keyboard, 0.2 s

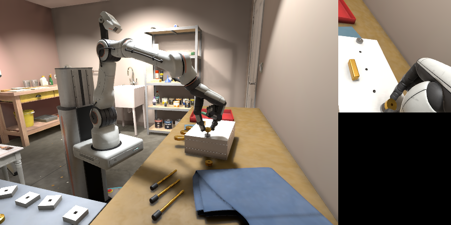R 161 255 763, 0 100 0, 97 0 25, 10, tips 22 44 176, 22 87 178, 10 64 89, -14 60 80, -31 59 72. Base. Camera 385, 0 24 97, 100 2 0

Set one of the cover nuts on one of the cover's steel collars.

> a1 f5 x10
